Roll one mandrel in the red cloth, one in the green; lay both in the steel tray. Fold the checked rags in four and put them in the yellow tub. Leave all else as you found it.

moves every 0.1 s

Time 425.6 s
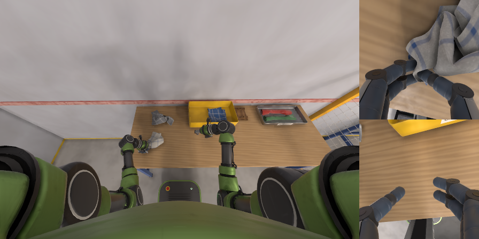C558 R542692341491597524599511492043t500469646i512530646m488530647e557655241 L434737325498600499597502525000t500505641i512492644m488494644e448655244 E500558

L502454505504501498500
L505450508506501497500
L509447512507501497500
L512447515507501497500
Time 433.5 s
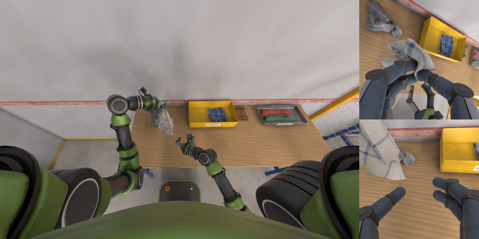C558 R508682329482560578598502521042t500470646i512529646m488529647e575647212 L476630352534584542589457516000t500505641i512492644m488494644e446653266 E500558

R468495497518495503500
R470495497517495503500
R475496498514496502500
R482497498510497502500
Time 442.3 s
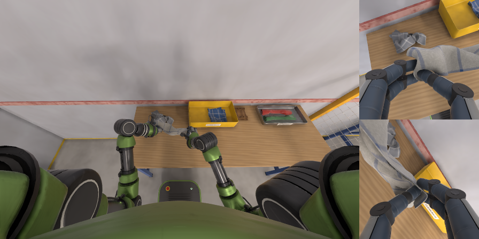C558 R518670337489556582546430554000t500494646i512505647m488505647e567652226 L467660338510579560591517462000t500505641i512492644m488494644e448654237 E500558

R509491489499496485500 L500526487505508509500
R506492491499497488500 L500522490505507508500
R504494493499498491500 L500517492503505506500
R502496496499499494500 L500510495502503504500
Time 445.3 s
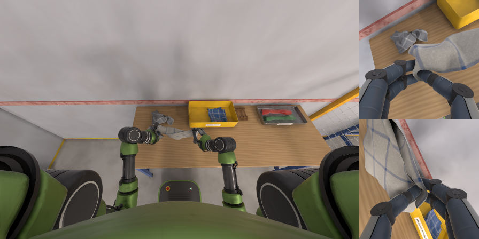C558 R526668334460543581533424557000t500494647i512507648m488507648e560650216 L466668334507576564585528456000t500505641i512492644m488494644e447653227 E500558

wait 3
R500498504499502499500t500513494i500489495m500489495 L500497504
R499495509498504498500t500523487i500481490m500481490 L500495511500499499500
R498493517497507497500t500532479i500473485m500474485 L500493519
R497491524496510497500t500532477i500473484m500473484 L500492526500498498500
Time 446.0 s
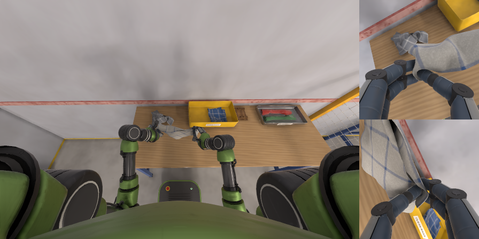C558 R526667337463545581533425557000t500495647i512506648m488506648e560651220 L466667337508576564586528457000t500505641i512492644m488494644e447654231 E500558

R497492530494512496500 L500492532
R497493533494514496500 L500494536500498498500
R497494536493514495500 L500495537500498498500
R498496537494514495500 L500497538500498498500
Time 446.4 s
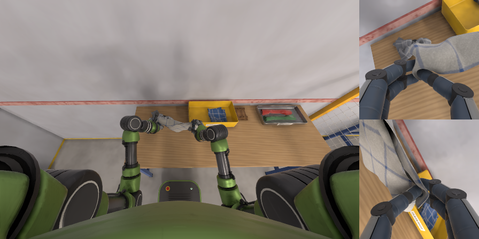C558 R525665348479553582539427556000t500495646i512506648m488506647e560654234 L466664349508577564587526459000t500505641i512492644m488494644e447655243 E500558

R498498538496510495500 L501499537499498498500
R499502537497505495500 L501502536
R500505536498501495500m500474485 L500505534498498499500
R500507533499500496500 L500507531498499499500
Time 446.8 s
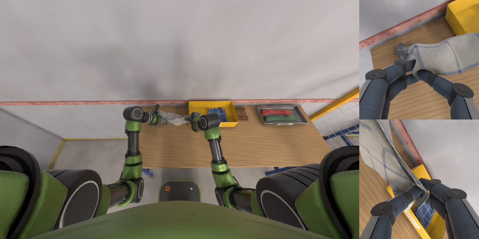C558 R525665362489557581539427557000t500495646i512506648m488506647e557655249 L467665362508577563589523460000t500505641i512492644m488494644e447654256 E500558

R500507527500500496500 L500507525
R500506520500500497500 L500506517499499499500
R500508508499500498500 L500508506
R500511496 L500511495499500500500
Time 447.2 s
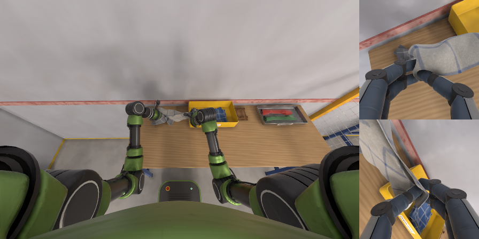C558 R525668369491558581536426557000t500495646i512506648m488506647e555654256 L467668369508579561590521461000t500505641i512492644m488494644e447653262 E500558

R500517485499500499500 L500518485499501501500
R500523479498500499500 L500523479498501502500
R501529474498499499500 L501529475498501502500
R501532472497499499500 L501532472497502502500
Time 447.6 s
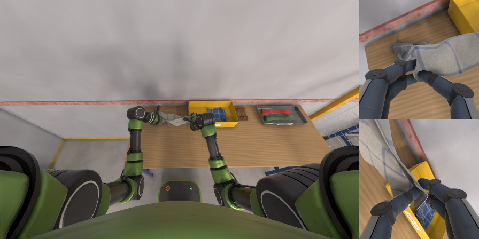C558 R525676364492560579535427559000t500495646i512506648m488506647e556655250 L467675364507580560589522460000t500505641i512492644m488494644e447654256 E500558

R500534470497499498500 L500534470
R500534470497500498500 L500534470497502501500
R500534469497500498500 L500533469497501502500
R500533468496500499500 L500533469496501502500
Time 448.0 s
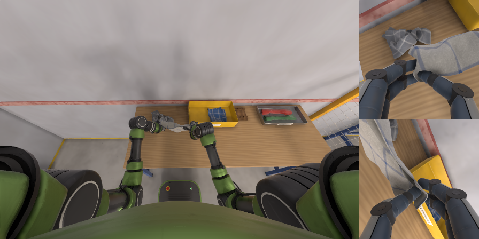C558 R525688354493563577534429561000t500495646i512506648m488506647e559655240 L467688354507582557588522457000t500505641i512492644m488494644e447655245 E500558

R500533467496500499500 L500532468496502502500
R500532467496499500500 L500532467496502501500
R500532467496499500500 L500532467496502501500
R501531467496499499500 L500532466496501501500
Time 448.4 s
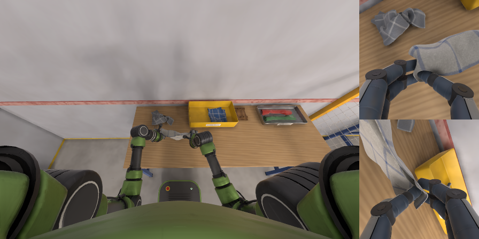C558 R525699343493567574533431565000t500495646i512506648m488506647e563654232 L467699343507585553586521454000t500505641i512492644m488494644e447654236 E500558

R501531466496500499500 L500532466496501501500
R500531466496500499500 L500531466496501502500
R500532466496500500500 L500531466496502502500
R500532466496499500500 L500531467496502501500
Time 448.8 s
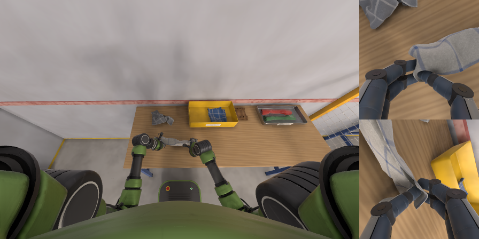C558 R525711332494570571532434568000t500495646i512506648m488506647e566652225 L467710332506587548585521452000t500505641i512492644m488494644e447653227 E500558

R500532467496499499500 L500532467496501501500
R500531467495499499500 L500532467496501501500
R500531467495500499500 L501532467495501501500
R500531468495500499500 L501531468495501501500
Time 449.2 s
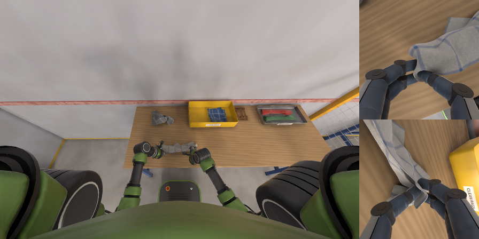C558 R525722321494574567531438572000t500495646i512506648m488506647e570650220 L467722321506590544584519450000t500505641i512492644m488494644e446651221 E500558

R501530469495499499500 L500530470495501501500
R500527473495499500500 L500527472496501501500
R500522478496500500500 L500522478496501501500
R500517483497500500500 L500517482
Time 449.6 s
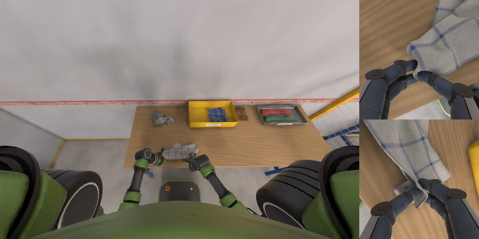C558 R525732311494578563530441575000t500496646i512506648m488506647e573649219 L467731311505592539583517448000t500505641i512492644m488494644e446650217 E500558

R500510490
L500504495
R500501498
hold
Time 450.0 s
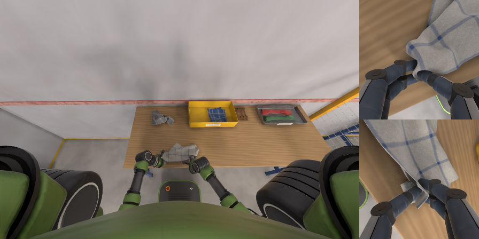C558 R525734308494579562530442576000t500496646i512506648m488506647e574649218 L467734308505593538583517447000t500505641i512492644m488494644e446650216 E500558

hold
hold
hold
hold
R500499501
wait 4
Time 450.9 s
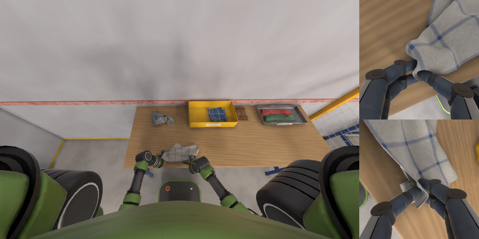C558 R525734309494579562530443576000t500496646i512506648m488506647e574649218 L467734308505593538583517447000t500505641i512492644m488494644e446650216 E500558

hold
Rt500531479
R500500499t500523485i500481489m500481490
Rt500506495i500494496m500495496
Rt500494499i500504499m500505499
Rt500492500i500506499m500506500
Rt500492501i500506500m500506501
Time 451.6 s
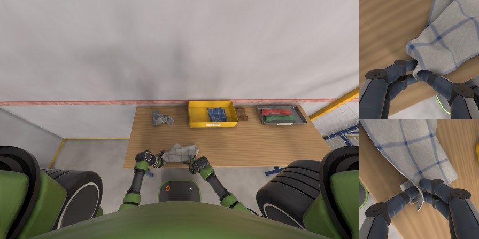C558 R525734309494579562530443576003t500489645i512510646m488510646e574649218 L467734308505593538583517447000t500505641i512492644m488494644e446650216 E500558

Ri500504500
Rt500499500i500501500m500501500
Rt500498500i500502500m500502500
R500499499i500502500
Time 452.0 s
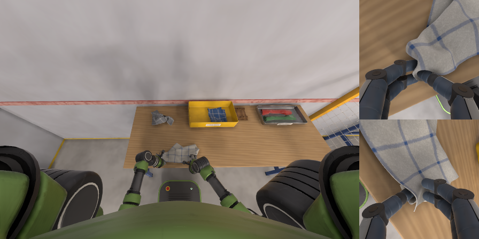C558 R525734309494579562530443576010t500486646i512513647m488513647e574649218 L467734308505593538583517447000t500505641i512492644m488494644e446650216 E500558

R500499498t500496500i500504500m500504500
R500498497i500504500m500504500
R500498497t500497500i500504500m500504500
R501498495t500496500i500505500m500505500
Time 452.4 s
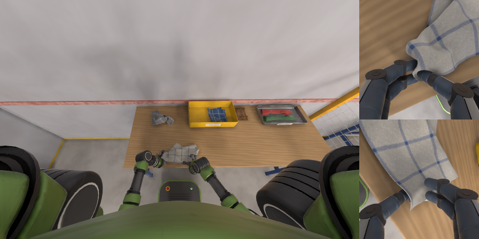C558 R525734308494579562530442576018t500482646i512517647m488517647e575649218 L467734308505593538583517447000t500505641i512492644m488494644e446650216 E500558

R502497493
R503496491t500495500i500505500m500505500
R504495491
R503494493499501500500t500495500i500505500m500505500
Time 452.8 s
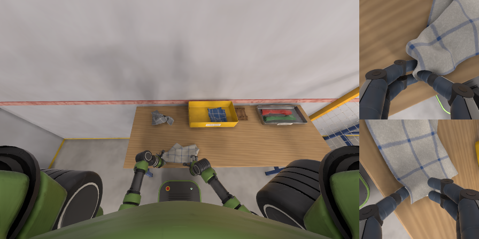C558 R526732305494579562530443576028t500477646i512522647m488522647e576648216 L467734308505593538583517447000t500505641i512492644m488494644e446650216 E500558

R502491497497502500500
R499482504492504501500t500497500i500503500m500503500
R496472512488507501500t500498500i500502500m500502500
R493467520485509501500 L499500500
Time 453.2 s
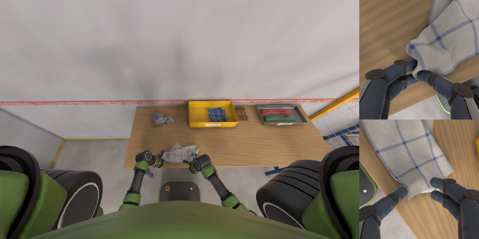C558 R526727306496583556534449579034t500474646i512525647m488525647e574648217 L467734309505593538583517447000t500505641i512492644m488494644e446650216 E500558

R491469525484510501500
R489479526484509501500
R487489526485508501500 L500500500
R483496525486507501500
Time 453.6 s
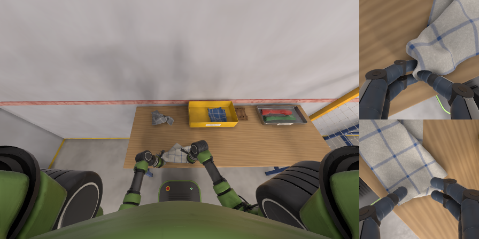C558 R522719315500593537544466583036t500473646i512526647m488526647e566653229 L467734308505593538583517447000t500505641i512492644m488494644e446650216 E500558

R479499525487507501500
R475501525487506501500
R471502525487506500500
R467505526487506500500
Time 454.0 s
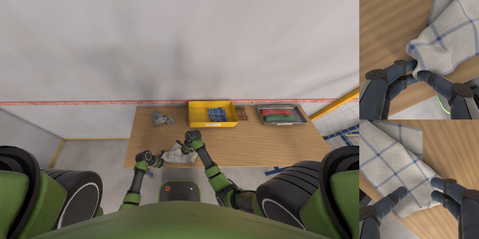C558 R513720323502597522551480584036t500473646i512526647m488526647e558655245 L467734308505593538583517447000t500505641i512492644m488494644e446650216 E500558

R464507526487506501500
R463509525487506501500
R464509523489506501500
R470509519491505501500
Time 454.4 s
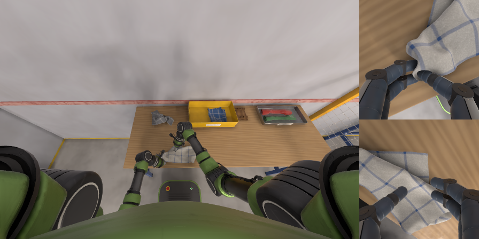C558 R500723332503600507557492582036t500473646i512526647m488526647e549653264 L467734308505593537583517447000t500505641i512492644m488494644e446650215 E500558

R476507513494503501500
R486504507496502501500
hold
hold
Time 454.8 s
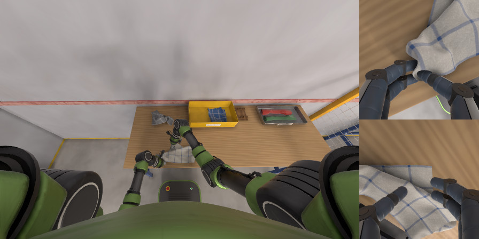C558 R496725334502600503559496581036t500473646i512526647m488526647e544650272 L467734308505593538583517447000t500505641i512492644m488494644e446650215 E500558

hold
hold
hold
R499503500500502500500
R498507500500505500500t500499500i500501500m500501500
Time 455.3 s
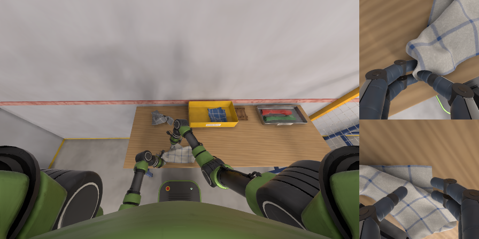C558 R495725335502600503559497580036t500473646i512526647m488526647e544650273 L467734308505593538583517447000t500505641i512492644m488494644e446650215 E500558

R496512501500509500500
R496516501501513500500
R497519501501514500500
R498521501501514500500
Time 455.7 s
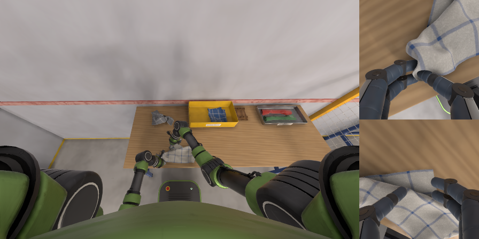C558 R494731335503600502569496572037t500472646i512527647m488527647e543650273 L467734308505593538583517447000t500505641i512492644m488494644e446650215 E500558

R499522500500510501500
R499520499
R500517499
R500512499
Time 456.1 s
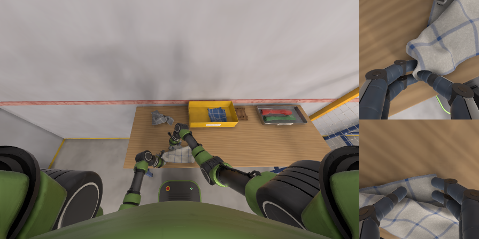C558 R493737335502600502575497566037t500472646i512527647m488527647e543649275 L467734308505593538583517447000t500505641i512492644m488494644e446650215 E500558

R501507499
Rt500499500
hold
hold
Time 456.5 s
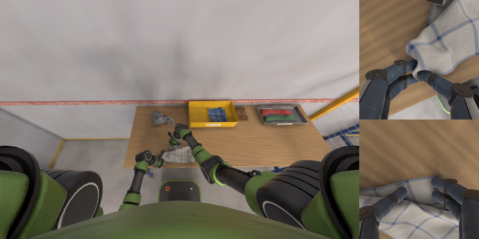C558 R493739336502600502575498566037t500473645i512527647m488527647e542649276 L467734309505593538583517447000t500505641i512492644m488494644e446650216 E500558

R501504499t500502500i500498499m500497499
R500504498t500508498i500493498m500493498
Rt500517495i500486496m500486496
R500504498t500526490i500480494m500480494
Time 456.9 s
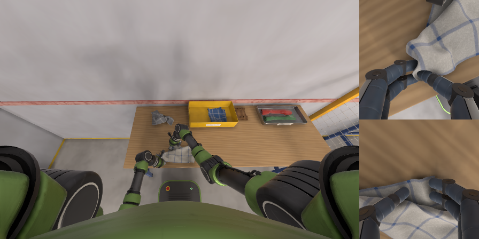C558 R493739336502600502575498566024t500480643i512520645m488520645e542649276 L467734308505593538583517447000t500505641i512492644m488494644e446650216 E500558

R500502498t500525489i500480493m500480493
R499501498t500515494i500486496m500486496
R499499497t500505500i500494499m500493499
R499499497t500500503i500498502m500497501
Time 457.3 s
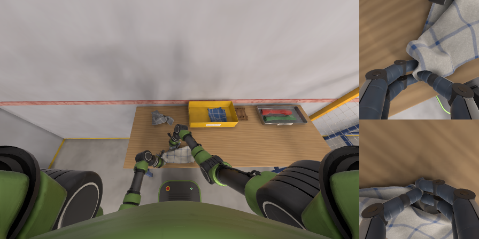C558 R493740335502600502575497566000t500495637i512508641m488508642e542649275 L467734308505593537583517447000t500505641i512492644m488494644e446650215 E500558

R499500497t500498503i500500501m500499501
Rt500497503i500500501m500499501
R499501498t500496503i500501501m500500501
R499501497t500498502m500500501
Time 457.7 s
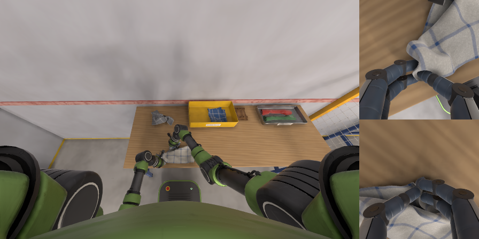C558 R492740335502600502575497566000t500493641i512508643m488508644e542649275 L467734308505593538583517447000t500505641i512492644m488494644e446650216 E500558

Rt500500501i500499501m500499501
Rt500502500i500498500m500497500
R499502497t500506497i500493498m500493498
R499502496t500509496i500491497m500491497
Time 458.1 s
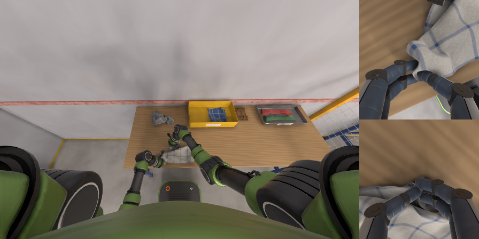C558 R492739335502600502575497566000t500494642i512507644m488508644e542649275 L467734308505593538583517447000t500505641i512492644m488494644e446650216 E500558

R499502496t500513494i500489496m500488496
Rt500516491i500487494m500486494
R499502496t500520488i500484492m500482492
Rt500521487i500483491m500482491
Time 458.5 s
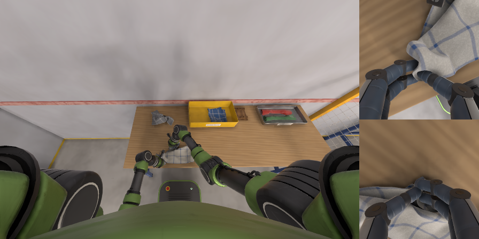C558 R491739334502600502575497566000t500495641i512505644m488506644e542649275 L467734308505593538583517447000t500505641i512492644m488494644e446650216 E500558

hold
hold
hold
R503497498500501500500 L501496501499498500500
R505491499501502501500 L501491502498496499500
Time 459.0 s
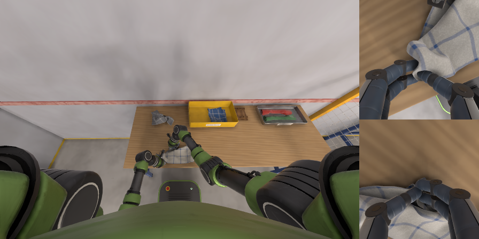C558 R491739334502600502576497565000t500495641i512505644m488506644e542649275 L467734308505593537583517448000t500505641i512492644m488494644e446650215 E500558

R508482501501504502500m500482491 L501485505496493498500
R511474502501505503500 L501480507495490496500
R514469501502508503500 L502475509494488496500
R517466500502510503500 L502471510493486495500
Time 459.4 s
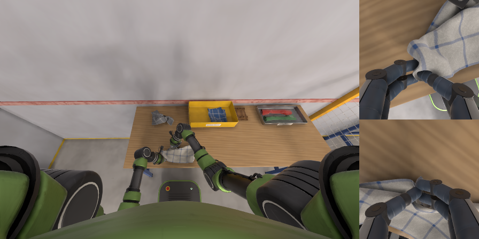C558 R495730334499600504580498559000t500495641i512505644m488505644e546651269 L467726311504595532590510458000t500505641i512492644m488494644e446650217 E500558

R518464498503511502500 L502468511493486495500
R519463498503511502500 L502467512494485496500
R519464498503511502500 L502466513495485496500
R520464498502512502500 L502466514496484496500
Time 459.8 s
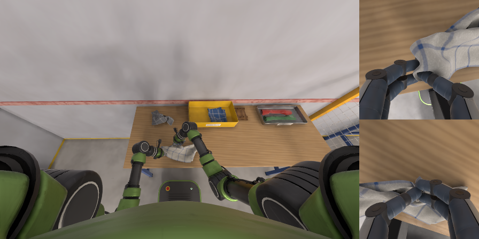C558 R502718334497600508588499548000t500495641i512505644m488505644e552654260 L468715315505597526597502474000t500505641i512493644m488494644e447651220 E500558

R519464498502512502500 L502465514496484496500
R519463498502512502500 L502465514496484497500
R519464498503512502500 L501464513495485497500m500516491
R518463498503512502500 L501464512495485496500
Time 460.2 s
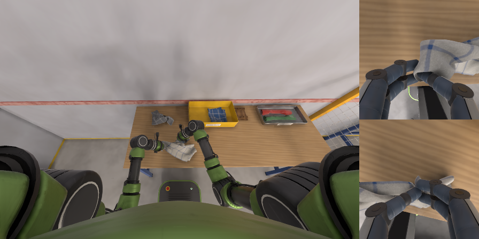C558 R508705334495599511594500535000t500495641i512504643m488505644e555655253 L468703321504598521600497493000t500505641i512493644m488495644e447652223 E500558

R517463497503512502500 L501463510495484496500
R516463497502511502500i500484492 L501464508496484496500
R514463497502511502500 L500463507497485497500
R514463496502510501500 L499464506497486498500
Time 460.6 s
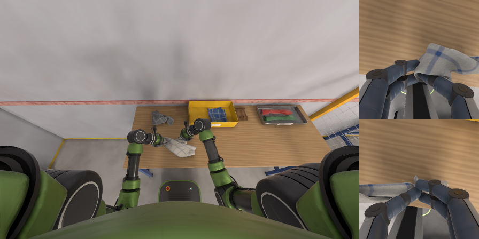C558 R512694333494599514597503524000t500494642i512503644m488505644e557655248 L469692323506598517599493509000t500506641i512493644m488495644e447653227 E500558

R514462495502510501500 L499463505498486498500t500479488
R514462494502510500500t500522487 L498463505498486498500
R514463493501510500500 L498463504498486498500
R514463493501510500500i500486492 L497463504498486498500t500478487i500517491
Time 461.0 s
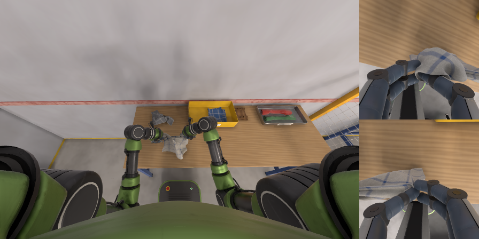C558 R516679331493598517599505511000t500491643i512501643m488503644e558655246 L470678326507599515596489527000t500507642i512494644m488496644e447654231 E500558

R514462492501510500500m500484491 L496463503498486498500
R514462492501510500500t500526485 L495463503498485499500m500515492
R513464491501510500500t500528484 L495465502498486499500
R510468492502509500500m500490494 L496468501499487499500
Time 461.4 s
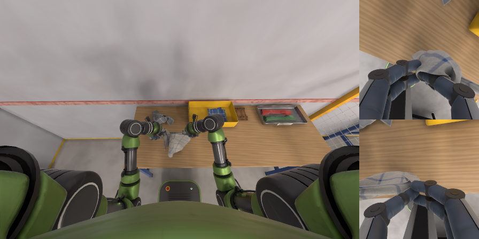C558 R519665329493598519600507500000t500491643i512497641m488497641e558655245 L470665327508599514590487541000t500508642i512495644m488496644e447654236 E500558

R509474493501507500500 L496474500499489499500
R508480494501505499500t500496502i500507506m500507506 L495480500499492500500t500476486
R507488496500503499500t500496502i500506506m500506506 L495488500
R506495498500502499500i500505505m500505505 L495494500500497501500
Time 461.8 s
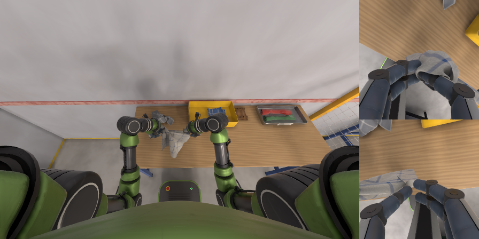C558 R520659327494598521600508494005t500479648i512501646m488501646e558655246 L470659327508599513586487549000t500507642i512495644m488496644e447655240 E500558

Rt500511496i500501500m500501500
Rt500526489i500490494m500490494
Rt500536481i500482489m500482489
Rt500538479i500481489m500481489 Lm500515491
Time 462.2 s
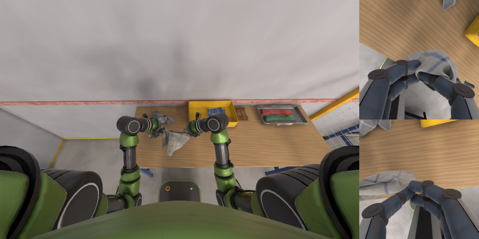C558 R521659327494598521600507493000t500491644i512493641m488493641e558655245 L470658327507599514586487549000t500507642i512494644m488495644e447655240 E500558

R500497499501500501500t500532481i500488493m500488493 L500499499500500500500i500517491
Rt500524485
hold
R499500499
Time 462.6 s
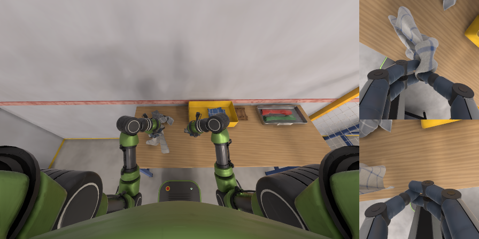C558 R521658327493598521599508494000t500493643i512494641m488493641e558655245 L470658327508599513586487549000t500506642i512494644m488495644e447655240 E500558

Rt500523485i500489493m500489493
Rt500519488i500493495m500493495
Rt500513492i500497498m500497498
Rt500507496i500502501m500502501
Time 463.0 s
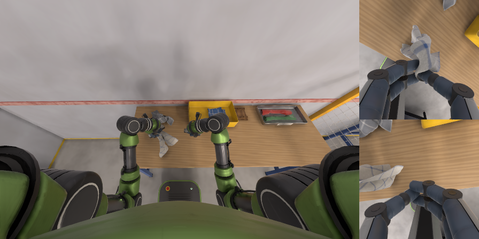C558 R521659327493598521599508494000t500492643i512495641m488495641e558655245 L470658327508599513586487549000t500506642i512494644m488495644e447655240 E500558

Rt500501499i500506503m500506503
Rt500496501i500509504m500509504
Rt500496501
Rm500508504
